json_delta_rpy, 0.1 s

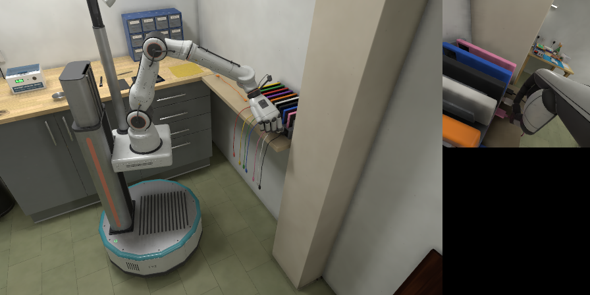R 685 -179 923, 26 2 -97, 26 -96 5, 0, tips 24 57 154, 26 76 156, 9 64 89, -14 60 79, -31 59 72. Base. Camera 241 -1273 1728, 13 78 -61, 98 -18 -1

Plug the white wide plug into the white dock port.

{"arm": {"position": {"x": -1.4, "y": -0.2, "z": -0.5}}}
